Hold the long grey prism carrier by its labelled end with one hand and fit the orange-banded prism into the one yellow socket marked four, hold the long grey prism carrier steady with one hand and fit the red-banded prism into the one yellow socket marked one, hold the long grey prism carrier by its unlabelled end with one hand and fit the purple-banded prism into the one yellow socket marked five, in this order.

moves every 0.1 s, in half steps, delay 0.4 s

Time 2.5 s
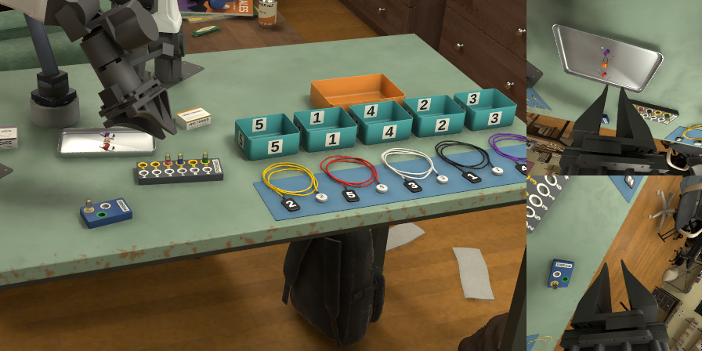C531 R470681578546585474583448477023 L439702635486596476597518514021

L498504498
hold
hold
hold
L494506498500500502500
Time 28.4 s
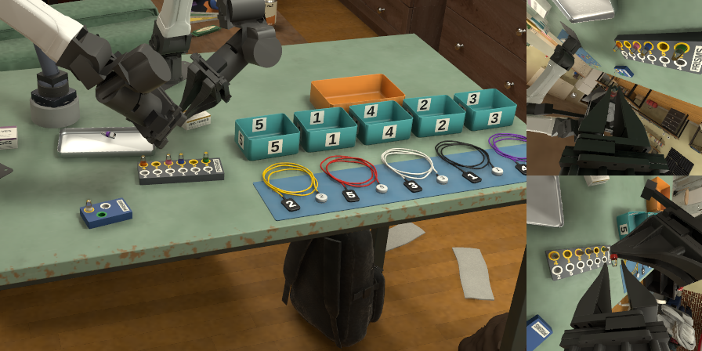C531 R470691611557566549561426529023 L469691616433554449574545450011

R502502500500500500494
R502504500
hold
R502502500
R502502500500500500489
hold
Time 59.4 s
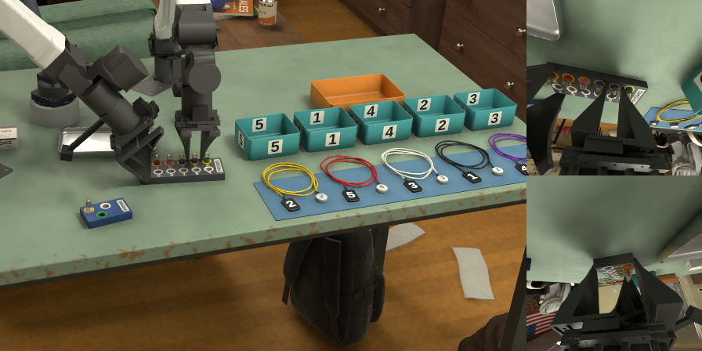C531 R457717607559579513475503597072 L477713616504595470598503521023

R498474498 L504472500
R496462494500500502500 L516458502498494498500
R488458490500502506500 L532450503498490496500
R480464484500504510500 L562450511496482494500
R474472477502508512500 L586452520494474492540
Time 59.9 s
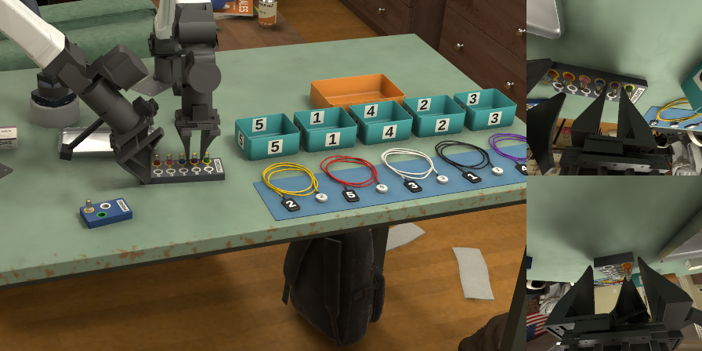C531 R456716606559580513475503597075 L477711616504595470598503521023

R477474464502512512500 L601458530494470492540
R491468452502518508500 L601462538494468492540
R517458438500522502500 L583468540492474496526
R536450427500526496500 L559470541492480500500
R546448421498526492500 L537472539492488502500
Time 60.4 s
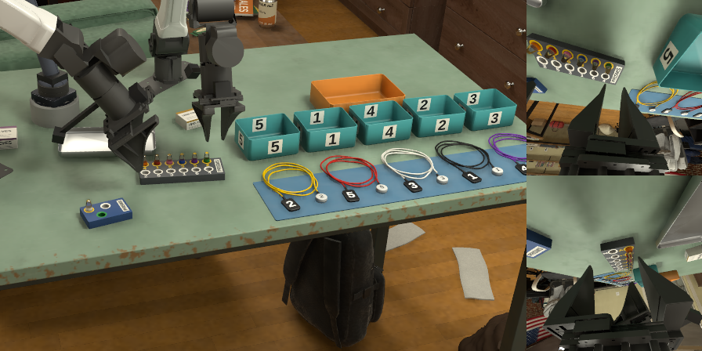C531 R453708603555583511479501598075 L490701618512594468594500533038

R544450417498526492500 L529474537492490502500
R532456421498524494500 L529474535494490502500
R518464428498522498500 L533474535494488500500
R507472438498520500500 L535478535494488498500
R501480450500516502500 L533484533496488498500
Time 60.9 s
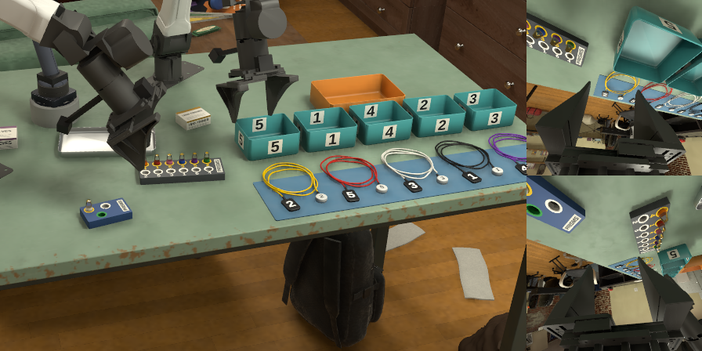C531 R459698587557582500498501600075 L505694627519592465587501548075

R499488464500510502500 L526488523496490498500
R497494476500506502500 L518492514
R498498488500504502500 L508496508
R500498496 L504498504500498500500
hold
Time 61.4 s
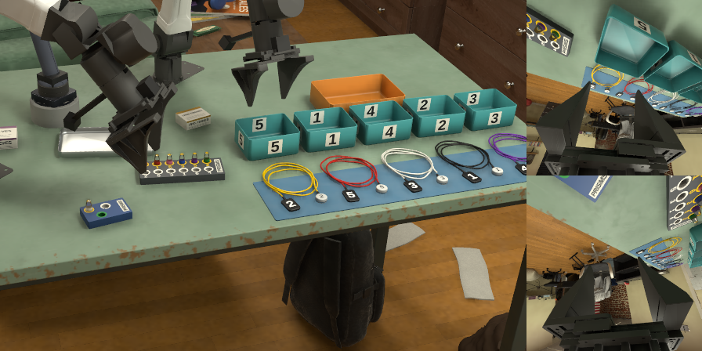C531 R462691573557581490514502599075 L512689635523590463582502557075

hold
hold
hold
hold
hold
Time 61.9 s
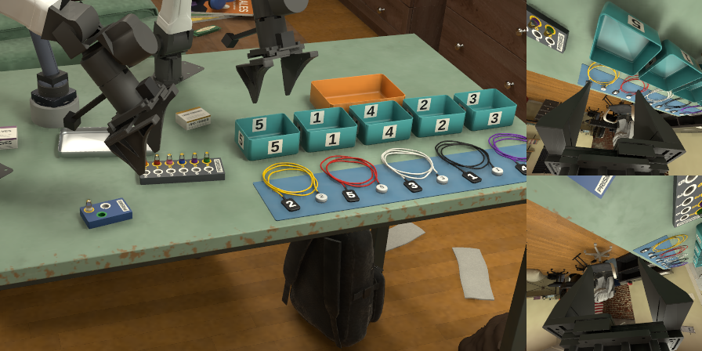C531 R462690570556582489516502599075 L514688636524590463581503558075

hold
hold
hold
hold
hold
